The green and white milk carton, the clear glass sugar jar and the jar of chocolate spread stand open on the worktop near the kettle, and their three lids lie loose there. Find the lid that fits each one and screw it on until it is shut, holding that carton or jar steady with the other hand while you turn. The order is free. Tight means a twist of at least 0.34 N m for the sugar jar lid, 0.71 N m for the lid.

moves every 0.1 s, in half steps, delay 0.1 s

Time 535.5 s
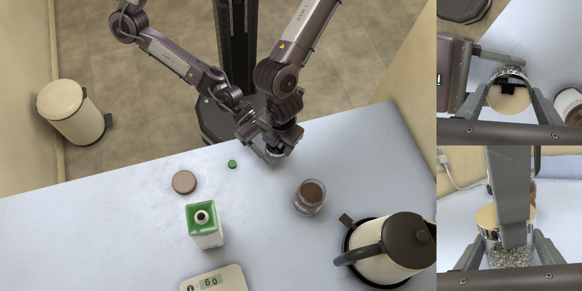C565 R527739348563526427425500434067e423695437 L524729351500600500571500429064e557632414

L501502506500566500500
L502502508500546500500e494512501
L502502508500540500500
L501502506503540501500
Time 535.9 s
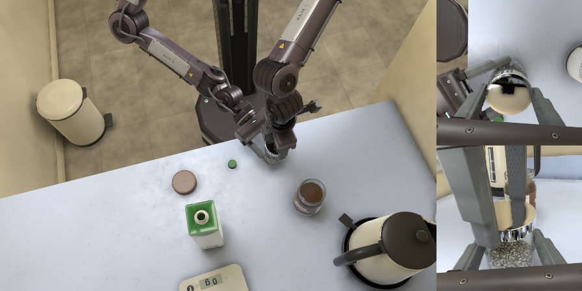C565 R527739348563526427424500435067e423695437 L524729351500600500520500402064e557632414

L501502506502540499500e487510501
Re501502495 L501502506500536500500
L502502508500526500500
R501498502500500500500e502504496 L502498503500492500500
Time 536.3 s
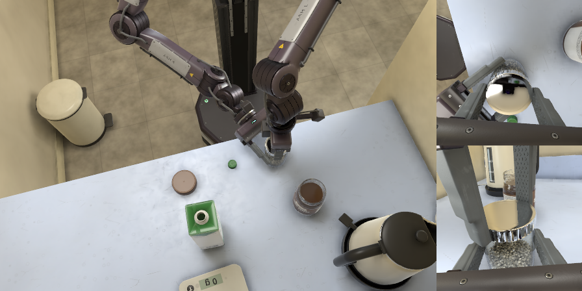C565 R527739348562526426423500436067e423695437 L524729351500600500495500400064e557631414

L502500503500484500500
hold
hold
hold
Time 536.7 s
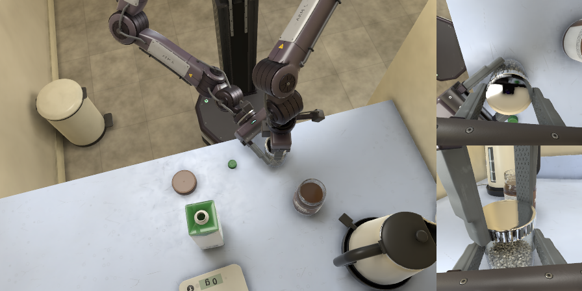C565 R527739348563526427424501435067e422696437 L524729350500600500498500400064e557632414

L503498505500496500521
hold
hold
hold
hold
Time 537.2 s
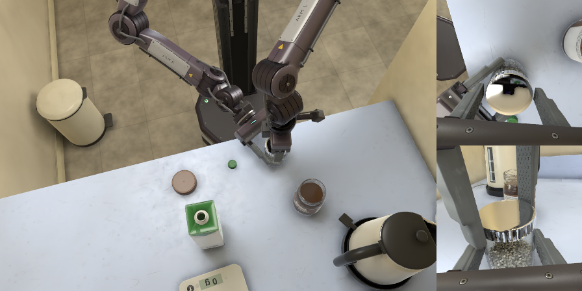C565 R527739347563526427424501435067e422696437 L524729350500600500499500400080e557632414

hold
R502494503 L506488510
R501484502 L517460525
R494476494 L530440540
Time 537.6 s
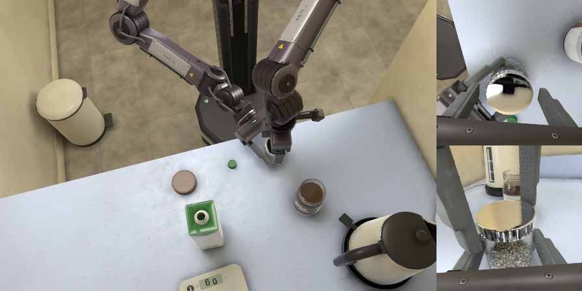C565 R527739348562526426423501436067e423696437 L524728351500600500500500400085e558631414

R477476472 L545442557
R462484450 L545460557500482500500
R451490436 L524480533500442500500
R446496432500498500500 L506496510500408500500
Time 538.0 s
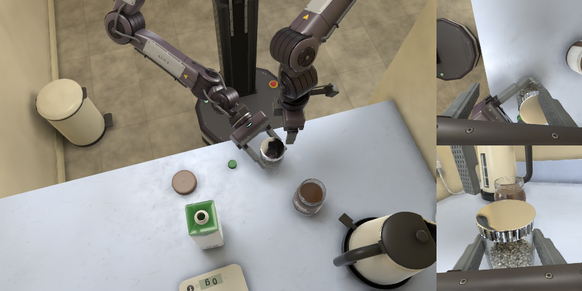C565 R523735341562526426423501436067e420693434 L532717361500600499505499400085e576620416

R443498429 L499502503500396500500e501518497
R444498431 L499500503500394500500
R446498434 L500498504500394500500e497506499
R455502445498498501500 L504498507499394503500e497502499
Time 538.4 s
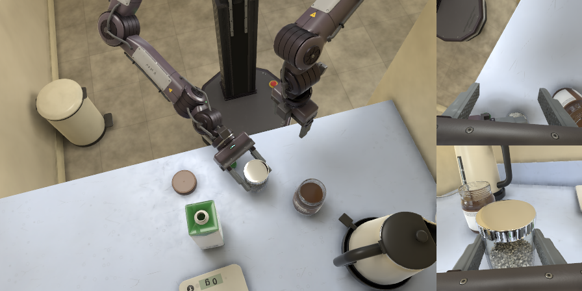C565 R509735323563526427424501435067e418688427 L532717362500600500578500438085e579624416

R476508470 L503496505498394501500e495502499
R492512491 L502498503500394500500e490498499
R501514502 L500498504500394500500e492504498
R500508504 L500498504498394501500e494508497
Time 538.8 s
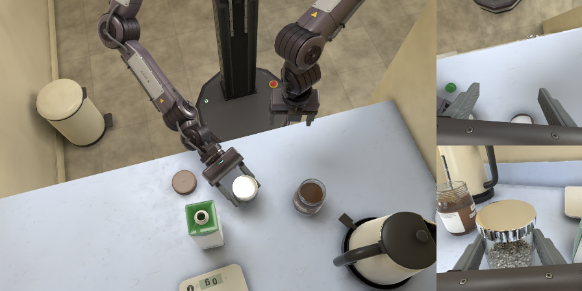C565 R504737317564526427425500434067e419688425 L533717362500600500600500503085e579623416

R502502503 L502500503498394501500e495502499
L502500503500394500500e490498499
L502498503500394500500e492504498
L502498503500394500500e495504499
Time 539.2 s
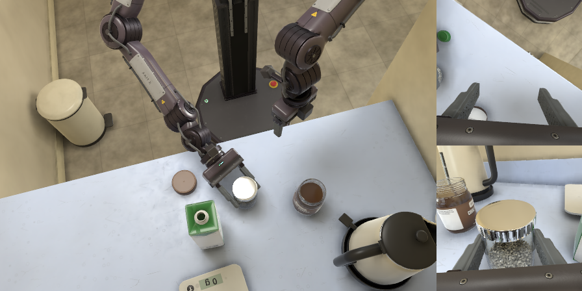C565 R504739317564526427425500434067e420688425 L533717362500600500559500581085e579623416

L502498503500394500500e495506499
L502498503498394501500e495502499
L500498504498394501500e495504499
L502498503500394500500e495506499
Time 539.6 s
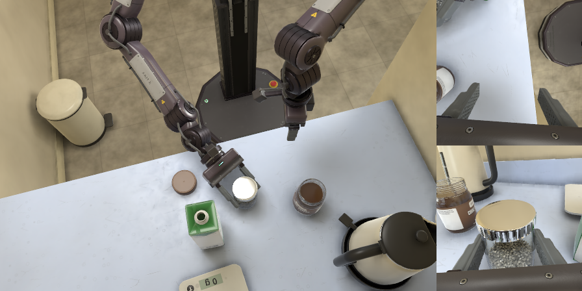C565 R504739317564526427425500434067e420688425 L533717362500600500482500598085e579623416

L502498503500394500500e493498500
L502498503500394500500e493498500
L500498504500394500500e495504499
R499498503500500500537 L501500506500410500500
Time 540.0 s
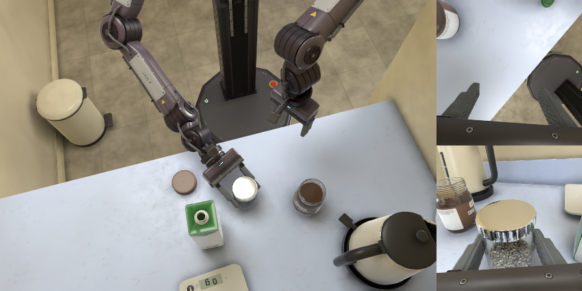C565 R504739317564526427425500434067e420688425 L533717362500600500417500555085e579623416

L503500505498452501500
L504498502498486501500
hold
hold
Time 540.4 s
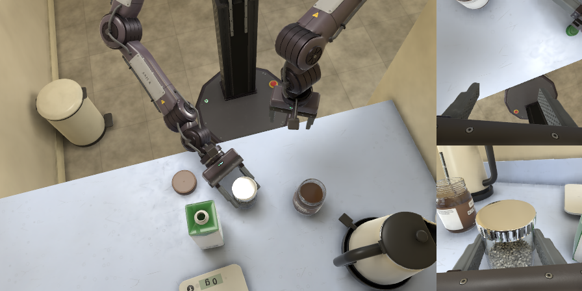C565 R504739317564526427425500434072e420688425 L533717362500600499403500526085e579625416

hold
hold
R502498503
R495494512
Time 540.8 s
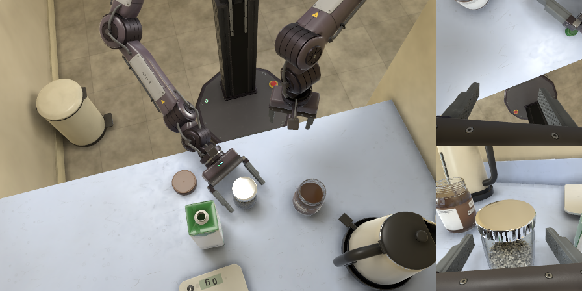C565 R504739317564526427425500434104e420688425 L533717362500600500404500527085e579625416

R479488531
R457482550
R441476566
R437460559499506498500 L490502503497502502493
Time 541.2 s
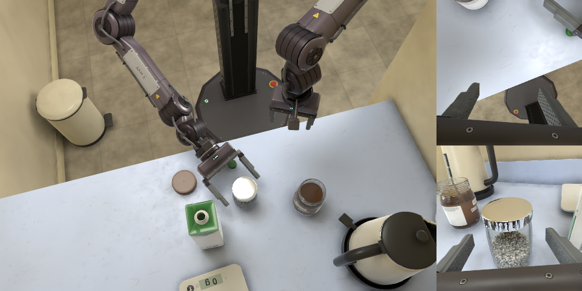C565 R497736324564526427425500434104e409684432 L533717362500600500404500527085e579625416

R443436526500520500500 L466512497490506506500
R453416490500534500500 L441524490482508508484
R460408470500538500500 L421532483474512511500e481520495
R460404463498540501500 L409536479469514514488e474522494
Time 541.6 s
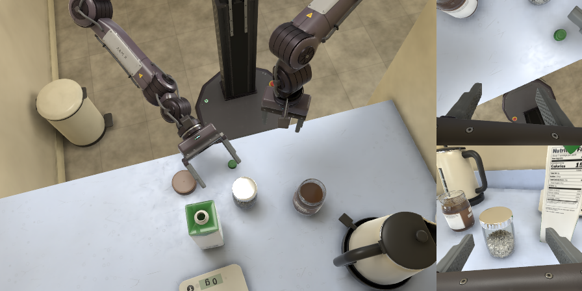C565 R485722328550526417414501449104e400678437 L523721360495599490405499531069e577628415

R459402461498540501500 L402536478466514513500
R461410465500538500500 L407530482468512512493
R468422472500532500500 L419526487471512510500
R478442483498524501500 L444518491479508508500
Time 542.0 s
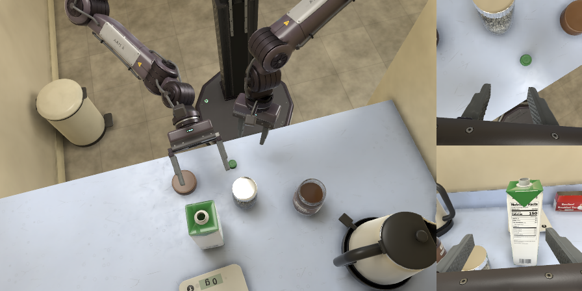C565 R476702319524526406403500475104e400677434 L502728355485594468409499541052e571634414

R489470493498512501500 L475508496489504504500
R500490500500504500500
hold
R502498503
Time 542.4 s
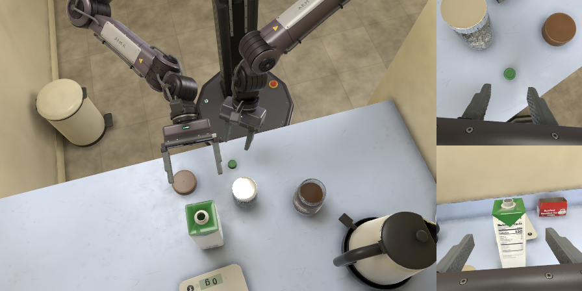C565 R474697317516526405401500483104e401677433 L497730354482591462410500544052e569636414

R501508490e515500494 L499508498
R506532459 L493532488
R513550435 L488554479
R514552425500502500500 L488562475
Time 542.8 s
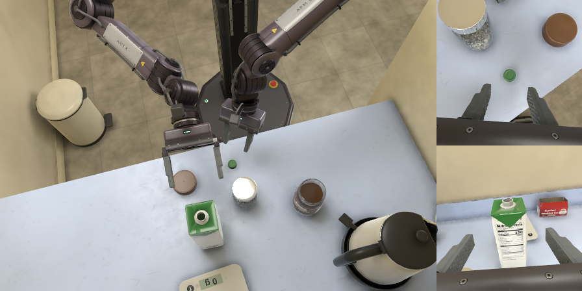C565 R474701311516526405401500484104e408680430 L496735352482591462410500544052e565640414

R514536425500502500497 L490552478500500500496
R514520432 L493536488
R513506442498500501496 L496524493
R509500456 L497522495
